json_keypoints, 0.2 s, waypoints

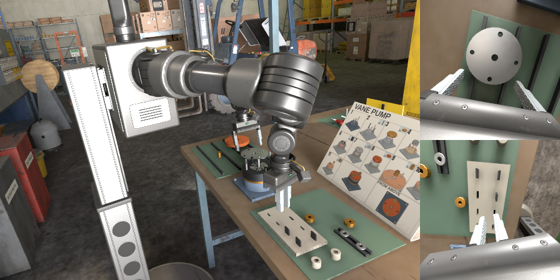R 310 -454 78, 0 0 -100, -98 -20 0, 18. L 525 44 41, -2 -24 -97, -100 10 0, 110. Base. Camera -148 -1005 575, 39 85 -37, 89 -45 -11
{"right": {"points": [309.7, -454.7, 197.8, 328.2, -450.5, 77.8, 291.2, -458.0, 77.8]}, "left": {"points": [528.0, 73.2, 157.0, 460.6, 50.2, 40.6, 590.0, 37.7, 40.7]}, "base": [0.0, 0.0, 0.000]}

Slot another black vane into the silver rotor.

{"right": {"points": [293.3, -489.2, 178.6, 312.3, -489.6, 58.6, 274.6, -487.9, 58.5]}, "left": {"points": [528.1, 73.3, 156.8, 460.7, 50.4, 40.3, 590.1, 37.9, 40.4]}, "base": [0.1, 0.0, 0.000]}
